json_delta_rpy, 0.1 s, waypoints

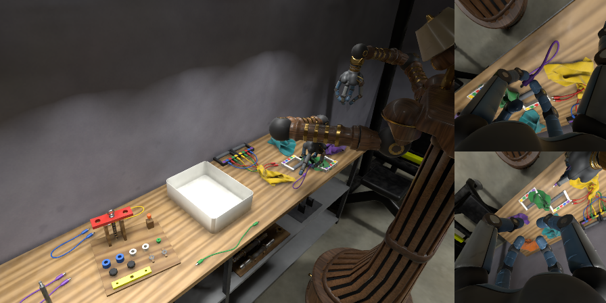R 507 -213 486, 1 0 -100, 99 14 1, 44, tips 0 -32 178, 31 0 179, 0 31 178, -32 0 179. L 505 40 144, 1 0 -100, -19 98 0, 163, tips 0 148 155, 17 0 179, 0 -34 132, -11 0 176. Base. Camera -186 1469 1170, 59 -60 -54, -69 -72 5

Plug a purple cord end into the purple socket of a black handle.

{"right": {"position": {"x": -0.2, "y": -0.6, "z": -0.2}, "rotation": {"roll": -0.5, "pitch": -0.1, "yaw": -0.8}, "thumb": {"thumb_x": 0.0, "thumb_y": -0.1, "thumb_z": 0.0}, "index": {"index_x": -0.2, "index_y": 0.0, "index_z": 0.2}, "middle": {"middle_x": 0.0, "middle_y": 0.1, "middle_z": 0.0}, "ring": {"ring_x": -0.1, "ring_y": 0.0, "ring_z": 0.0}}, "left": {"position": {"x": 2.1, "y": 17.4, "z": 67.9}, "rotation": {"roll": 0.5, "pitch": 0.4, "yaw": 9.3}, "thumb": {"thumb_x": 0.0, "thumb_y": -0.3, "thumb_z": 0.3}, "index": {"index_x": -11.2, "index_y": -0.5, "index_z": -6.0}, "middle": {"middle_x": 0.0, "middle_y": -0.1, "middle_z": -0.1}, "ring": {"ring_x": 13.2, "ring_y": 0.6, "ring_z": -7.7}}, "base": {"forward": -0.4, "left": -0.5, "turn_left": 0.1}}
